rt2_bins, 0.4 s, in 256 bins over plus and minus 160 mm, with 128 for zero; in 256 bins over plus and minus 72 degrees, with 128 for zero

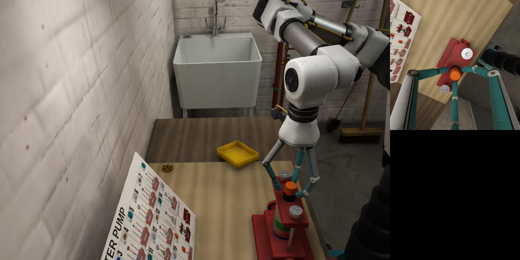R 382 164 237, 0 0 -100, -100 -2 0, 41, tips 0 -27 200, 23 13 200, -23 13 200. Camera 560 731 788, 7 -83 -56, -100 -5 -5

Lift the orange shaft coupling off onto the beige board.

0 128 128 128 128 128 128 211 128 132 128 124 125 128 132 125 128
